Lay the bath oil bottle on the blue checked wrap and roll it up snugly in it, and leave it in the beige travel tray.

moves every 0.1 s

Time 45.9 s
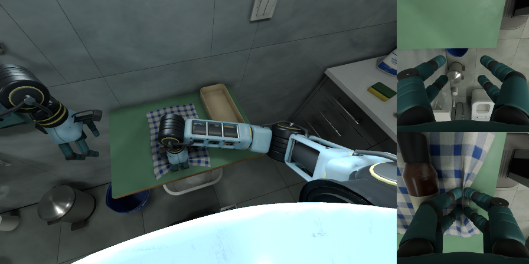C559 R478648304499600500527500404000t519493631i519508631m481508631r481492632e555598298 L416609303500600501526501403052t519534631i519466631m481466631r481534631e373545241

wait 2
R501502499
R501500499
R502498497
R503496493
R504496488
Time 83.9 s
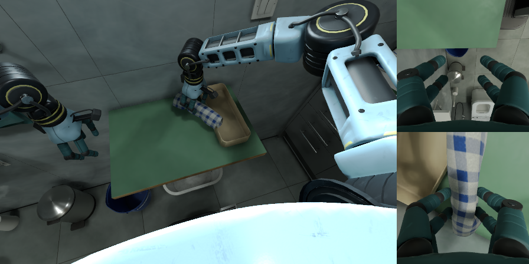C559 R494626355502600509437508422033t519478631i519526632m481526632r481477631e557542318 L417608303500600500526500403052t519534631i519466631m481466631r481534631e373545240

R537501508497523502500t500525489i500461480m500462481r500536481
R538502507497523502500t500521492i500466485m500467486r500531486e522499497
R538502507497523501500t500517494i500472489m500473490r500525490
R537502508497523501500t500513496i500478492m500479493r500519493
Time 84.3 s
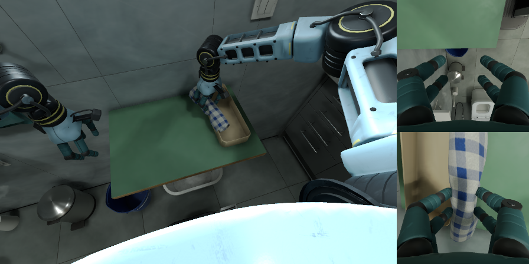C559 R507627358501600505418504443032t519478631i519526632m481526632r481476631e566542317 L417608303500600500526501403052t519534631i519466631m481466631r481534631e373545240

R537502508497523501500t500514496i500476492m500478493r500521493
R534502507497522501500t500515495i500475491m500476492r500522492
R528503506497518501500t500509497i500486494m500485494r500515494
R519502503498512501500t500492504i500511506m500510505r500490505
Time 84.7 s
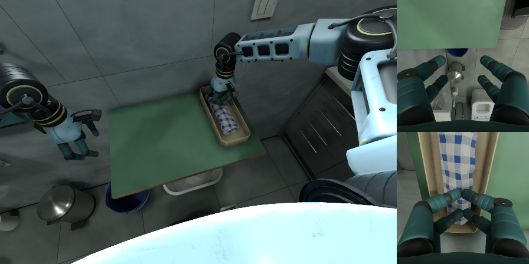C559 R519628361501600501406501466000t519492626i519505625m481506626r481494625e573543315 L416608303500600500526501403052t519534631i519466631m481466631r481534631e373545240

R510501501
hold
hold
hold
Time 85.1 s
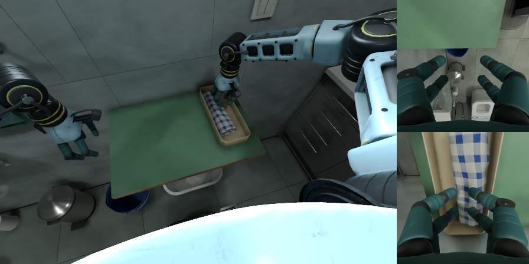C559 R521628362500600500404500471017t519483631i519516631m481516631r481484630e574543314 L416608303500600500526500403052t519534631i519466631m481466631r481534631e373545240

Ri500501500
hold
hold
hold
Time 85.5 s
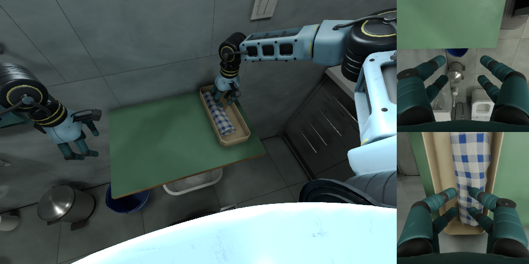C559 R521628362500600500404500471018t519483631i519517631m481517631r481484631e574543314 L416608303500600500526500403052t519534631i519466631m481466631r481534631e373545240

hold
hold
hold
R495504499
R490508500
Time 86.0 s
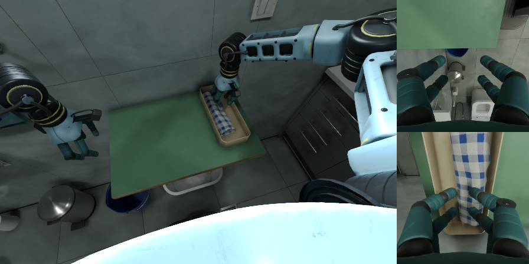C559 R521629362500600500404500470018t519483631i519517631m481517631r481484631e574543315 L416608303500600500526501403052t519534631i519466631m481466631r481534631e373545240

R483514501
R480517502
R483518501
R490516500
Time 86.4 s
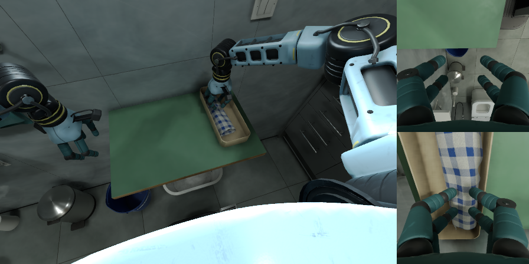C559 R515634363500600499404500470018t519483631i519517631m481517631r481484631e567547317 L417608303500600500526500403052t519534631i519466631m481466631r481534631e373545240

R496513499
R500510499
R503507499
R507503501
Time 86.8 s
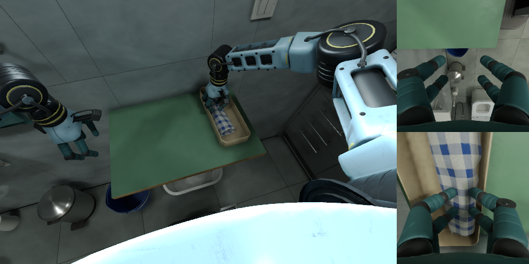C559 R513638363500600500404500470018t519483631i519517631m481517631r481484631e566549317 L417608303500600500526501403052t519534631i519466631m481466631r481534631e373545240

R512499503
R518497504
R522498506
R524499506
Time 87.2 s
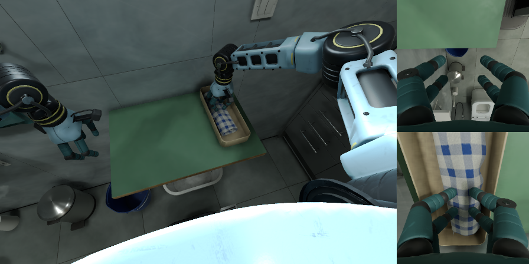C559 R518638364500600500405500470018t519483631i519517631m481517631r481484631e569549316 L417608303500600500526501403052t519534631i519466631m481466631r481534631e373545240

R523500506
R522501505
R515498503
R507494500
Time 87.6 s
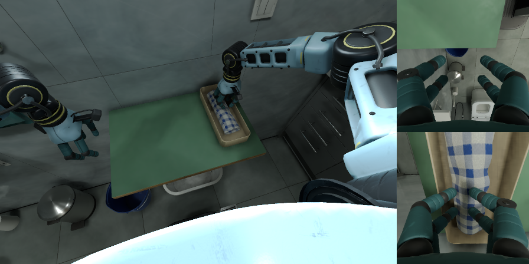C559 R525637367499600500404499471018t519483631i519517631m481517631r481484631e573549316 L416608303500600501526501403052t519534631i519466631m481466631r481534631e373545241

R496488497
R488485495
R484487494
R485492494
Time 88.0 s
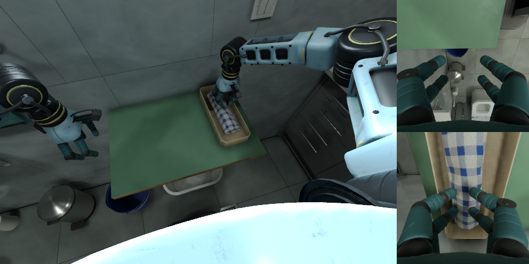C559 R522633365500600500404500470018t519483631i519517631m481517631r481484631e572547315 L416608303500600500526500403052t519534631i519466631m481466631r481534631e373545240

R491496496
hold
hold
hold
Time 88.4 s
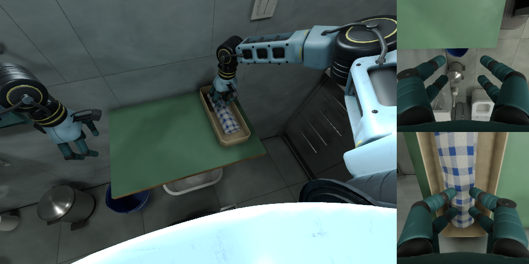C559 R520632365500600500404500470018t519483631i519517631m481517631r481484631e571546316 L417608303500600500526500403052t519534631i519466631m481466631r481534631e373545240

hold
hold
hold
R500502499t500488500i500512500m500512500r500487500
R500504499t500486500i500513500m500513500r500486500
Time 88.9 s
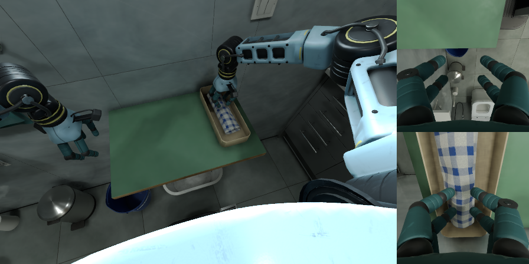C559 R520633365500600500404500470029t519477631i519522631m481522631r481478631e571547316 L416608303500600500526500403052t519534631i519466631m481466631r481534631e373545240

R500507499t500489500m500511500r500488500
R500508499
R500510498
R500511498
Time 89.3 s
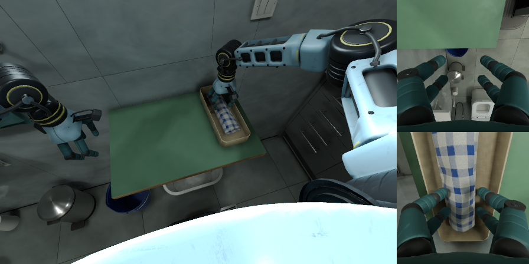C559 R520636365500600500404500470044t519470631i519530631m481530631r481470631e570548316 L417608303500600500526501403052t519534631i519466631m481466631r481534631e373545240

R500513499i500501500
R500515499
R501517499
R501517499
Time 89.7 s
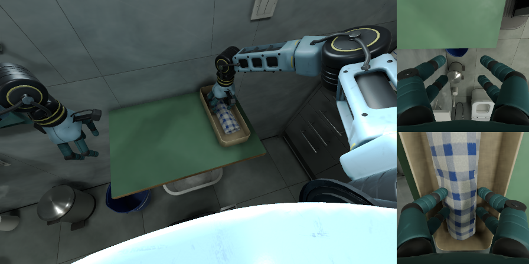C559 R520642365500600499404500470045t519470631i519530631m481530631r481470631e569551316 L417608303500600500526501403052t519534631i519466631m481466631r481534631e373545240

R501516499
R501512499
R500508498
hold
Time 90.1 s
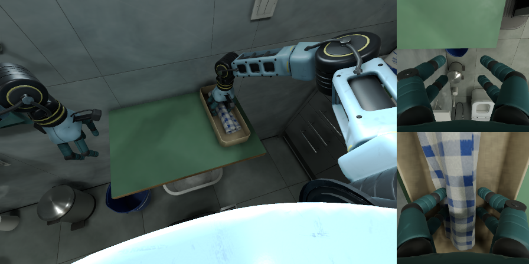C559 R520646364500600500404500470045t519469631i519530631m481530631r481470631e567553316 L417608303500600500526501403052t519534631i519466631m481466631r481534631e373545240

hold
hold
hold
hold
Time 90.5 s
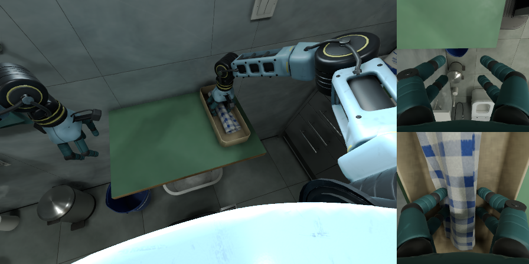C559 R520646365500600500404500470045t519469631i519530631m481530631r481470631e567554317 L416608303500600500526500403052t519534631i519466631m481466631r481534631e373545240

hold
hold
Rt500505500i500495500m500495500r500505500
hold
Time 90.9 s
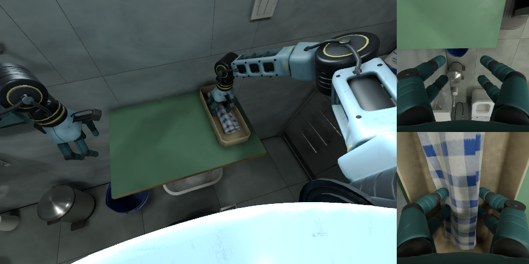C559 R520646365500600500404500470041t519472631i519529631m481528631r481471631e567554317 L417608303500600500526500403052t519534631i519466631m481466631r481534631e373545240

Rt500505500i500495500m500495500
Rt500502500i500498500m500498500
Rt500509498i500486497m500486497r500513497
Rt500518494i500473490m500473490r500527491
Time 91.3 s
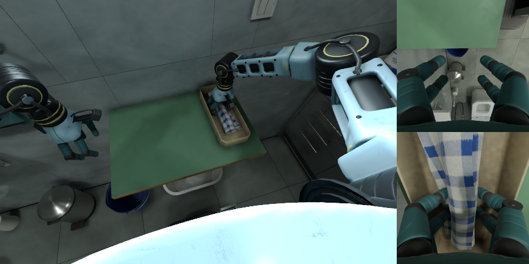C559 R520646365500600500404500470035t519475631i519525631m481525631r481475631e567554317 L417608303500600500526500403052t519534631i519466631m481466631r481534631e373545240

Rt500524491i500465484m500465484r500534485
R501499499t500521493i500469487m500469487r500530488
R501497499t500516495i500475491m500476491r500523491
R501492499i500476491
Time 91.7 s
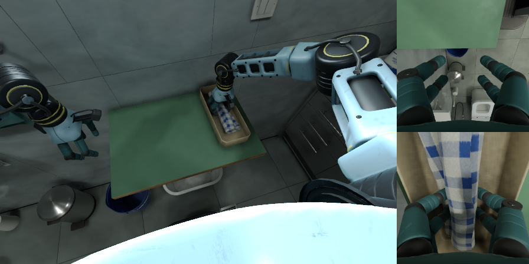C559 R520646364500600500404500470033t519475630i519525631m481524631r481476631e567554316 L417608303500600500526500403052t519534631i519466631m481466631r481534631e373545240

R500484499
R500473499501499500500i500475491m500475491r500524491
R500464498500496500500e506480499 Le501499502
R499459497500492500500
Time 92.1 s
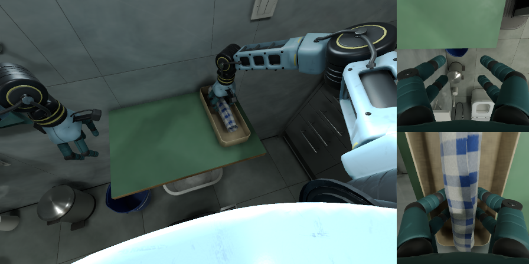C559 R520637365500600500405500468033t519475630i519525631m481524631r481476631e570549316 L416608302500600500526500403052t519534631i519466631m481466631r481534631e373544240

R495462493500486500500
R488471487500481500500
R481482481500478500500
R475490476499477500500
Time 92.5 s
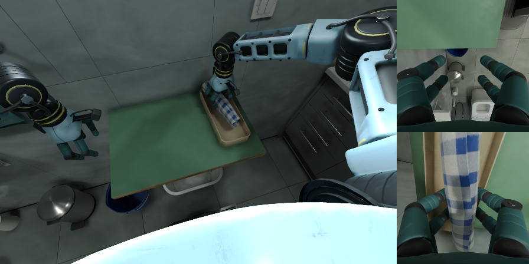C559 R515627360500600501415500448033t519475630i519525631m481524631r481476631e571543315 L416608303500600500526500403052t519534631i519466631m481466631r481534631e373544240

R472495472499477500500
R471496471499477500500
R470496471500477500500
R471496471500476500500
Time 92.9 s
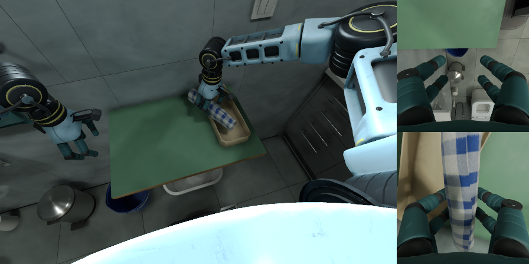C559 R505626351500600500432500426033t519475630i519525631m481524631r481476631e568542316 L417608303500600500526500403052t519534631i519466631m481466631r481534631e373544240

R471497471500476500500
R472499471500476500500
R472501472500477501500
R473503472499477501500
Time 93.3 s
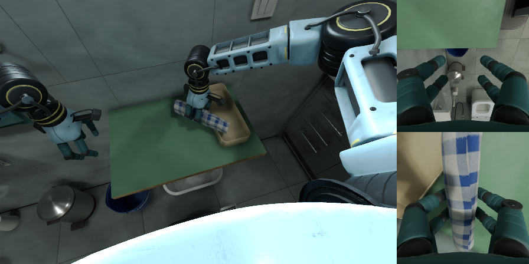C559 R495626341500600501456501410033t519475630i519525631m481524631r481476631e563542317 L417608303500600500526500403052t519534631i519466631m481466631r481534631e373544240

R474504472499477500500
R474506473500477500500e476502503
R474506473500477500500e476502502
R474506473500476501500e477502501
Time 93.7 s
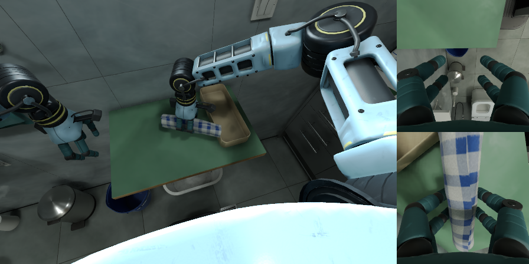C559 R486629332500600500483500401033t518476630i519525631m481524631r481476631e556543318 L417609303500600500526501403052t519534631i519466631m481466631r481534631e373544240

R475507473500477501500
R476508474500477501500
R479513477500479500500m500476491
R485522481500482500500
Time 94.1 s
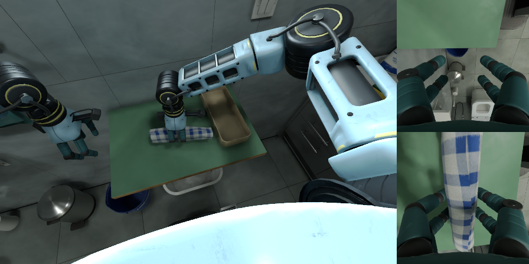C559 R477632323500600500510500400033t518476630i519525631m481524631r481476631e548544318 L417608303500600500526500403052t519534631i519466631m481466631r481534631e373544240

R490529485500486500500
R495531488500490500500
R499527489500493500500
R502520489
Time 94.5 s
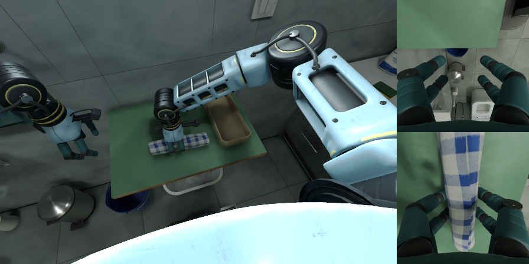C559 R475643319500600500522500402033t518476630i519525631m481524631r481476631e543550318 L417608303500600500526500403052t519534631i519466631m481466631r481534631e373544240

R503514490
R503509491
R502505494
hold
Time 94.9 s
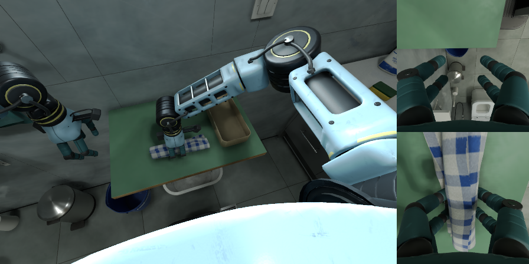C559 R476646317500600500522500403033t518476630i519525631m481524631r481476631e542552318 L417608303500600500526501403052t519534631i519466631m481466631r481534631e373544240

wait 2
R501500499t500514496i500477492m500478492r500522492
Rt500507498i500488496m500488496r500512496
Rt500497500i500501499m500502499r500499499
Rt500493500i500506500m500507500r500493500
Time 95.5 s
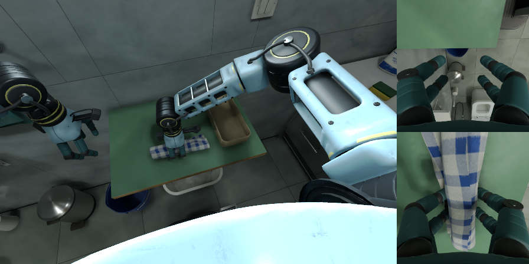C559 R475646317500600500522500403036t518474630i519526630m481526630r481474630e542552318 L417608303500600500526500403052t519534631i519466631m481466631r481534631e373544240

Rt500493501i500507501m500508501r500492501
Ri500506501m500507501
Rt500498500i500503500m500503500r500497500
hold
R502497499t500501500m500499500r500501500
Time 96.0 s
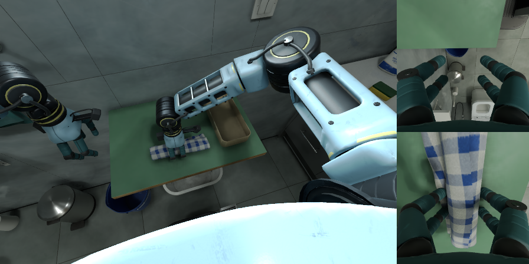C559 R475646317500600500522500403048t518468631i519532631m481532631r481468631e542552318 L417608303500600500526500403052t519534631i519466631m481466631r481534631e373544240

R502491499
R501484498501500501500
R501477497503500501500
R502474495507500502500
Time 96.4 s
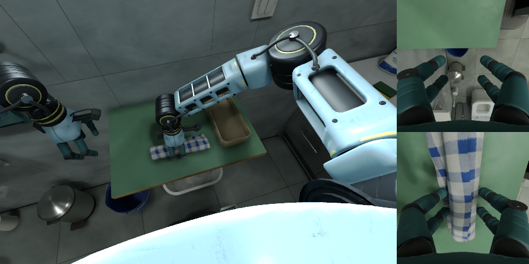C559 R476642316500600501522501403047t518469631i519532631m481531631r481469631e543549318 L417608303500600500526500403052t519534631i519466631m481466631r481534631e373544240

R503476492513500503500
R503479490518500504500
R503481488521500505500
R503483488520500505500
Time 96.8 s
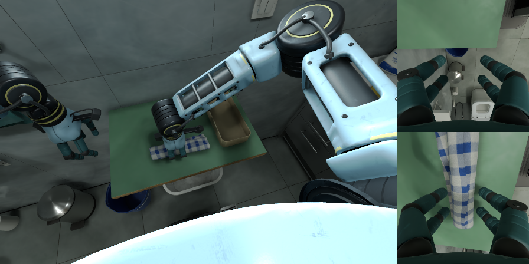C559 R476634314495598520522520405047t518469631i519532631m481531631r481469631e543541318 L417608303500600500526500403052t519534631i519466631m481466631r481534631e373544240

R503486490517500504500
R502490493512500503500e490490497
R502495496507500501500
hold
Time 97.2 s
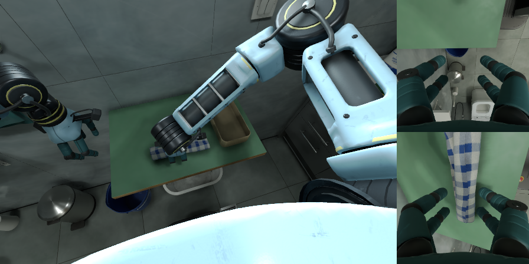C559 R477631312491593536521537409047t518469631i519532631m481531631r481469631e541538317 L417608303500600500526501403052t519534631i519466631m481466631r481534631e373544240

hold
hold
R501500501504500501500t500511500i500489500m500489500r500511500
R500501503509500502500t500512500i500488500m500488500r500512500
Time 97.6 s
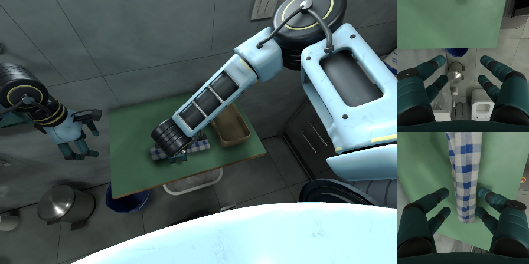C559 R477631312491592539521540411037t518474631i519527631m481527631r481473631e540538317 L417609303500600500526500403052t519534631i519466631m481466631r481534631e373544240

R500502506514500503500t500512500i500488500m500488500r500513500
R500503508518500504500t500506500i500490500m500494500r500506500
R499504508520500505500t500505500i500495500m500494500r500506500
R499504508521500505500t500501500i500498500m500498500r500502500
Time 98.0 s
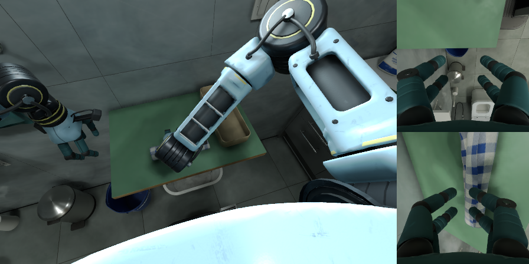C559 R476632316487581557518558421017t518484631i519517631m481517631r481483631e535539316 L417609303500600500526501403052t519534631i519466631m481466631r481534631e373544240

R499503508521500505500t500506498i500493498m500491497r500509497
R499503508520500505500t500501500i500499500m500499500r500502500e476512493
R499502507518500504500t500505498i500493497m500492497r500508497
R499503506515500503500t500499501i500501501m500501501r500498501
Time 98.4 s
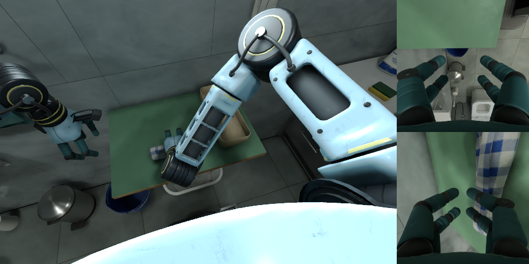C559 R475633319483565574515576436009t518488630i519512630m481512630r481489630e528543314 L417608303500600500526500403052t519534631i519466631m481466631r481534631e373544240

R500508505510500502500
R500513504
R500512509
R498507516
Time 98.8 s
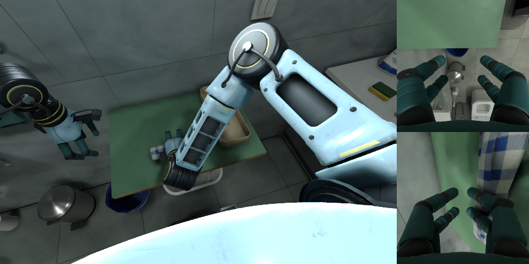C559 R474636322482560578514580441012t518486631i519514631m481514631r481486631e524548313 L417608303500600500526501403052t519534631i519466631m481466631r481534631e373544241

R495502529m500501500
R492501539e508495503
R492500543e508494503
R493500538m500503501e505496502
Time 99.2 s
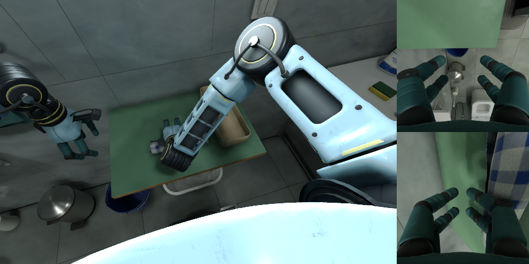C559 R471636335482560578514580441012t518486631i519513631m481513630r481486631e527546314 L417608303500600500526501403052t519534631i519466631m481466631r481534631e373544241

R497499520i500503501e503497501 Le500501501
R501500499m500503501
R507500476
R510500461
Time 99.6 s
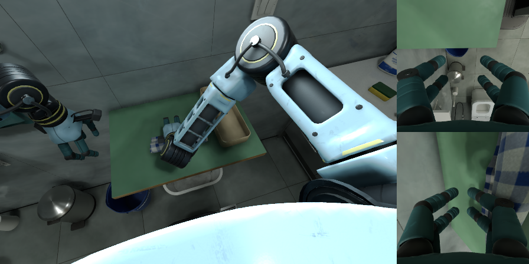C559 R472637334482561577514579441013t518486631i519515631m481515631r481486631e527546314 L417609303500600500526501403052t519534631i519466631m481466631r481534631e373545240

R512500452m500502500e490507496
R512500450i500501500e486507494
R511500455
R509499463
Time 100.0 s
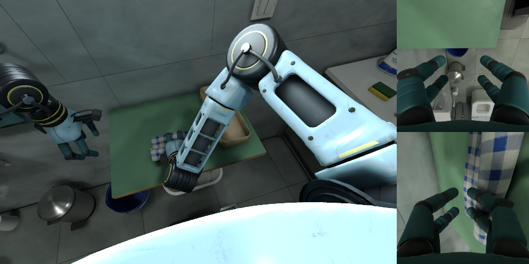C559 R475636318482560578514580441012t518486631i519514631m481514631r481486631e524548313 L417609303500600500526500403052t519534631i519466631m481466631r481534631e373545241

R507493476
R504487488500500500500
R501486499496500499500m500500501
R499490507491500498500i500499500m500499500
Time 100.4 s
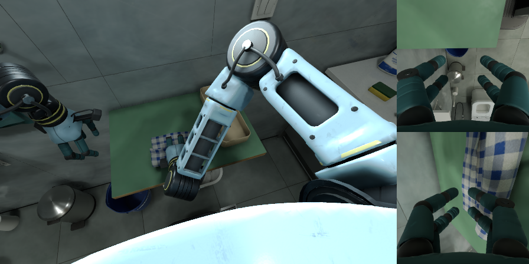C559 R476633314482562576514578439014t518486631i519516631m481516632r481486631e524547313 L417609303500600500526500403052t519534631i519466631m481466631r481534631e373545241

R499495513485500497500
R498496516481500496500
R497496517478500495500
R497496518478500495500e526483505
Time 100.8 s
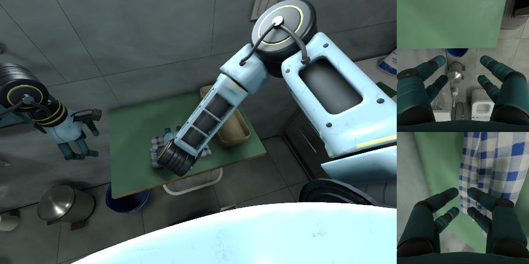C559 R475632319487579560518561423013t518486631i519515631m481515631r481486631e533541316 L417609303500600500526501403052t519534631i519466631m481466631r481534631e373545240

R496496518478500496500
R496497518478500496500
R496500518478500496500
R497504518478500496500
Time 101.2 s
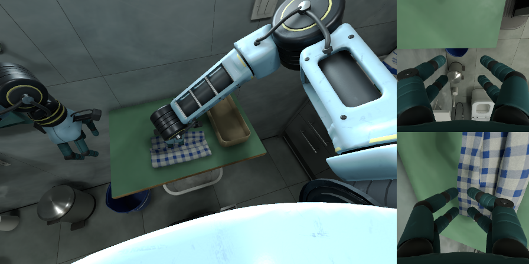C559 R474632325492592537521538410013t518486631i519514631m481515631r481486631e540538317 L417608303500600501526501403052t519534631i519466631m481466631r481534631e373545240

R497508518478500496500
R497509517478500496500
R497508515480500496500
R498507512484499497500
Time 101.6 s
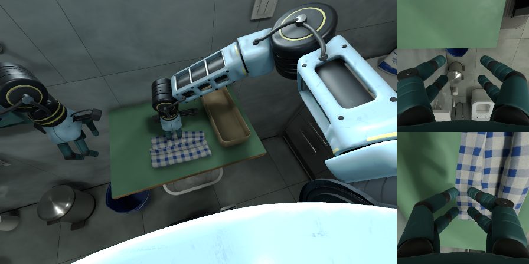C559 R472635331497599513522513403013t518486631i519514631m481515631r481486631e542543318 L417608303500600500526501403052t519534631i519466631m481466631r481534631e373545240

R499504507490499498500
hold
hold
hold
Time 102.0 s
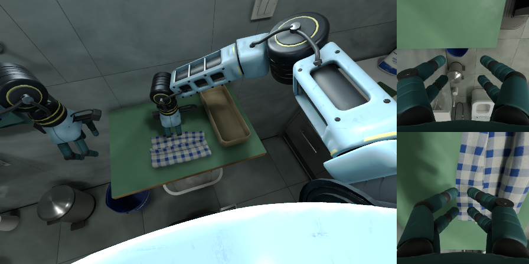C559 R472636332498600506523506403013t518486631i519514631m481515631r481486631e541547318 L417608303500600500526501403052t519534631i519466631m481466631r481534631e373545240

R505505502502500501500
R509511506503500501500
R514518510505500501500
R516521512506500501500
